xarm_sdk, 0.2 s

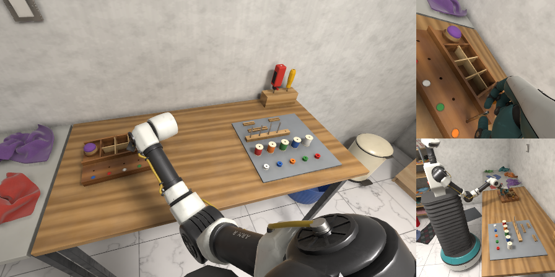R 630 -200 881, 12 -5 -99, 98 14 11, 6, tips 18 30 108, 19 59 107, 7 44 67, -10 42 59, -22 41 53. Base. Head -37 43. Camera 76 -53 1452, 56 -44 -70, -60 -80 2
arm.set_servo_cartesian([630.2, -199.9, 880.7, 173.8, 3.7, 98.0])
arm.set_gripper_position(56)
arm.move_thumb(17.7, 30.2, 107.5)
arm.move_index(19.2, 59.3, 107.5)
arm.move_middle(6.6, 43.9, 66.7)
arm.move_ring(-10.2, 41.5, 59.0)
arm.move_little(-21.9, 41.2, 53.4)
base.move(0.0, 0.0, 0.0)
head.move(-36.8, 42.6)

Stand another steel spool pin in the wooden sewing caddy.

arm.set_servo_cartesian([627.4, -207.4, 919.1, 173.8, 3.7, 97.2])
arm.set_gripper_position(54)
arm.move_thumb(17.7, 31.5, 106.7)
arm.move_index(18.7, 62.2, 107.3)
arm.move_middle(6.6, 44.0, 72.4)
arm.move_ring(-10.2, 41.0, 62.8)
arm.move_little(-21.7, 40.4, 56.2)
base.move(-0.1, 0.2, 0.0)
head.move(-36.7, 42.6)
